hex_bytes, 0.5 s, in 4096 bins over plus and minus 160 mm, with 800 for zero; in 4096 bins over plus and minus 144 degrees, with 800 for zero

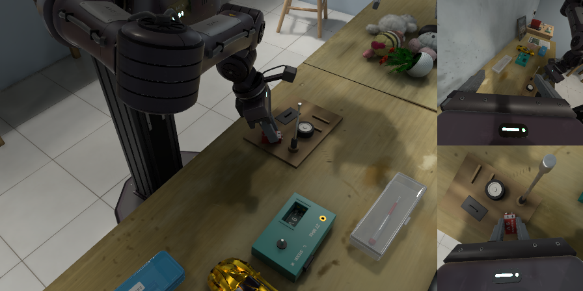R 96 586 607, 39 92 -3, -8 0 -100, 25. L 366 350 716, -30 39 -87, -95 -7 29, 110. Base. Camera 619, -3 72 70, 100 5 0

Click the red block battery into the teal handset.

8649B457182180D78AFF3800800800800800800000800800800
